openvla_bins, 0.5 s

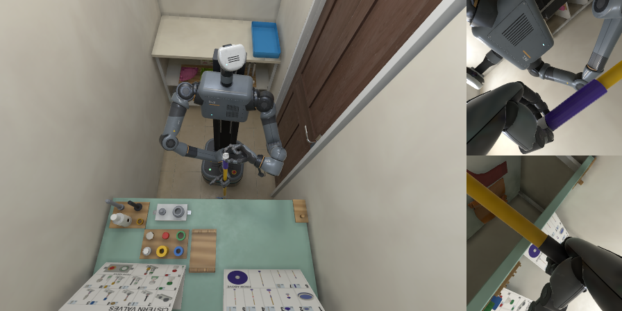R -89 201 1208, -54 76 -36, 84 51 -19, 33, tips 17 -10 123, 24 40 66, 6 39 66, -13 36 60. L -28 6 928, -96 20 -18, 25 88 -40, 21, tips 14 -27 123, 25 -65 125, 6 -65 125, -14 -43 57. Base. Camera 2051, 6 -44 -90

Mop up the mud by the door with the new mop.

128 128 128 128 128 128 94 128 128 128 128 128 128 128 128 128 128 128 128 128 131 131 128 128 128 16 128 128 128 128 128 128 128 128 128 128 128 128 128 128 128
